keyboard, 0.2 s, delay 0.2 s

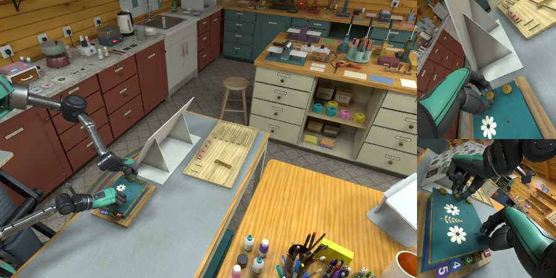R -356 895 714, 36 91 22, 75 -42 50, 2, tips 14 39 124, 23 56 126, 6 56 126, -10 40 66, -21 39 60. L -340 897 862, 1 100 1, -21 1 -98, 13, tips 14 -32 124, 24 -61 126, 6 -58 125, -10 -40 64, -21 -39 58. Base. Camera 977, 1 61 79, 100 -1 0

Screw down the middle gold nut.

R> z14 L> e21 x13 thumb 0 -1 -1 index -1 2 0 middle 0 1 -1 ring 0 0 -1
